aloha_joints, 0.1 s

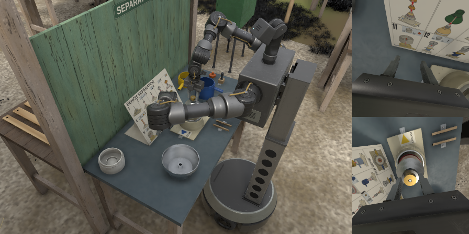R joints 114 -14 -106 98 -64 20 114, 400 89 219, 0 0 -100, -100 0 0, 43. L joints 94 50 -115 123 -63 -29 -20, 483 319 93, 34 1 -94, 2 -100 0, 54. Torso joints 718. Base. Camera -134 1179 1194, 37 -62 -69, -86 -52 0
[1.642, 0.871, -2.012, 2.155, -1.100, -0.501, -0.352, 0.49, 1.994, -0.244, -1.855, 1.719, -1.122, 0.350, 1.983, 0.39, 0.718, 0.000, 0.000, 0.000]

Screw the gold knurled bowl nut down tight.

[1.642, 0.871, -2.012, 2.155, -1.100, -0.502, -0.352, 0.49, 1.993, -0.242, -1.855, 1.718, -1.124, 0.349, 1.989, 0.03, 0.718, 0.000, 0.000, 0.000]
